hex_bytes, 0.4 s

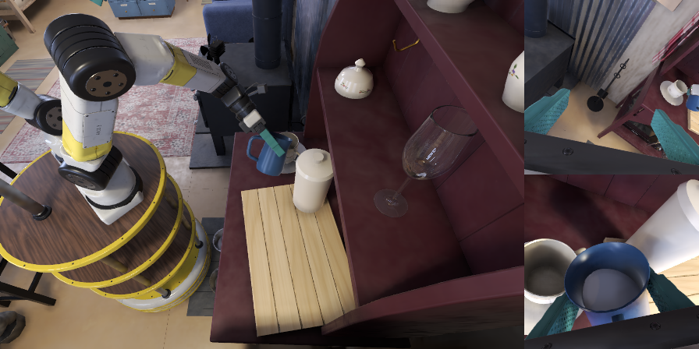R 30 614 540, 61 70 -37, 13 -54 -83, 79. L -533 323 943, 76 64 11, 32 -22 -92, 110. Camera 751, -3 82 58, 100 3 0

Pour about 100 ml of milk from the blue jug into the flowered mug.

8267EC7F37A67AC7855E3800800800800800800000
